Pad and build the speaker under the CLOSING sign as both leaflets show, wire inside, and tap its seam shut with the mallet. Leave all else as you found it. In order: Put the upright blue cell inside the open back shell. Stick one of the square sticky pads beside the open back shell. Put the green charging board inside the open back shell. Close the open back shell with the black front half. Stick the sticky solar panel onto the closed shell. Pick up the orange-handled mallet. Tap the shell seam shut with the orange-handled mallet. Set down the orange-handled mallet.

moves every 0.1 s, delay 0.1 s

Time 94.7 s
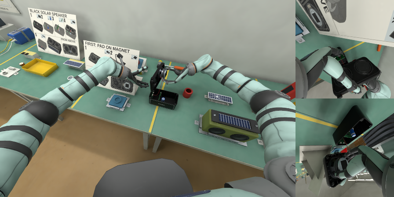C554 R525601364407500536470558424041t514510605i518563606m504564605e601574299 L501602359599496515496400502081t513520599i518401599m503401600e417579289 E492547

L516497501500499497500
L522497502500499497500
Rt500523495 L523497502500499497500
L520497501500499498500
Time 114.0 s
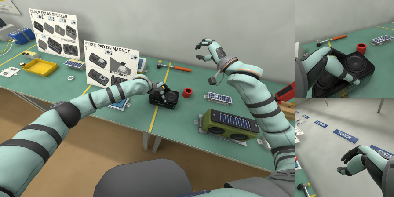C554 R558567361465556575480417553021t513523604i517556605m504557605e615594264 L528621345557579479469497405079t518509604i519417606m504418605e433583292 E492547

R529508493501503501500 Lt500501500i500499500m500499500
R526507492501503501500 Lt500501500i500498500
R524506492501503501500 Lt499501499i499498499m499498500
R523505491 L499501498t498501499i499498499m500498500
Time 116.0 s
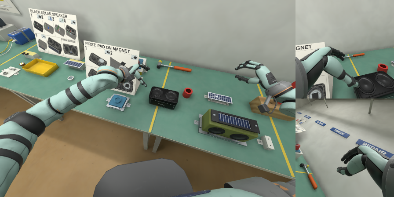C554 R596576339464556574476417551021t513523604i517556605m504557605e634558226 L497595353571569513491527404081t513509603i518416605m504416605e407583283 E492547

R500499497 L449497499512491500500t500493501i500504500m500505500
L449498496511491502500t500495500i500505500m500506500
R499498498 L449500494511490503500t500493500i500508500m500508500
L449501491511490505500t500488500i500505500m500505500e478510465
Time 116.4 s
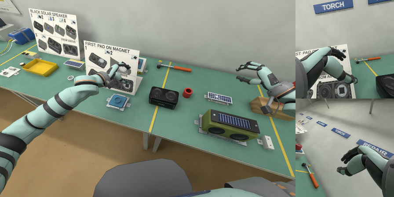C554 R597576339464557574475418551021t513523604i517556605m504557605e634555226 L474593353567566535504543410065t513501604i517424605m504424605e394589269 E492547

L450501488511491506500t500488500i500506500m500507500e479507464
L451501486511492507500t500489500i500505500e483508461
L452501483511492509500t500495500i500507500m500507500e485507459
L453502480511491511500t500497500e487506458
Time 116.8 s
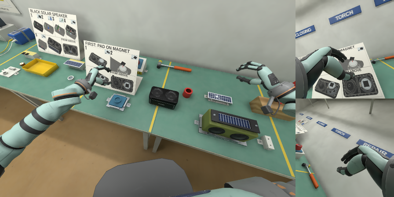C554 R597576338464557574475418551021t513523604i517556605m504557605e634555225 L452594349555564554510558419044t513488605i517431605m504431605e385593252 E492547

L454502479511492512500t500497500i500505500m500505500e489505457
L457502477511493513500t500497500i500505500m500505500e491503458
L461502475510493514500t500498500i500502500m500501500e494503458
L464502474509494515500t501488498i500508499m500504499
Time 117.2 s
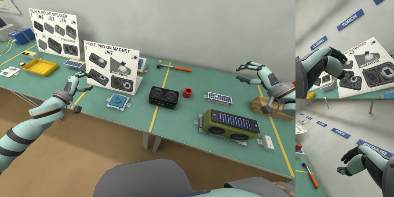C554 R597576339464557574475418551021t513523604i517556605m504557605e634555226 L432594340535563569506572431035t513485605i517437605m504437605e380594234 E492547

L468502474509495515500t500499500i500501500m500501500
L475502477507497513500t500490498i500507498m500504499
L481503481505497511500t499504501i500498501m500500501
R500499500 L487503487504498508500i500497501
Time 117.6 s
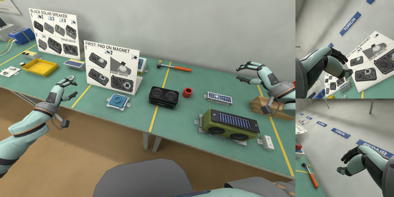C554 R597576339464557574475418551021t513523604i517556605m504557605e634555226 L419595330518560578494580440024t513478604i517443604m504440604e379594217 E492547

L493501492502499505500t500505501
hold
hold
L499499499
L499499499501500500500
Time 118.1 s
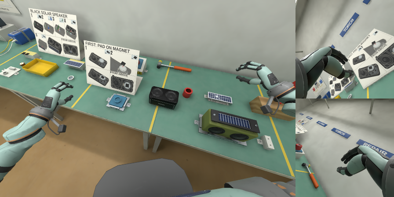C554 R597576339464557574475418551021t513523604i517556605m504557605e634555226 L416596327513559580490581442031t513482605i517439606m504439605e380594211 E492547

hold
hold
hold
B499502494
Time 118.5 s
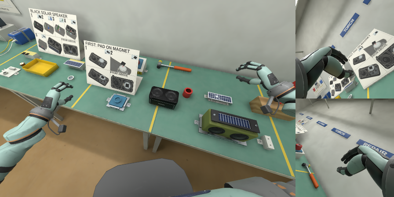C554 R597576339464557574475418551021t513523604i517556605m504557605e634555226 L416596327513558580490581443031t513482605i517439606m504439605e380595211 E492547

B497506483
B495511472
B493515461
B491519451
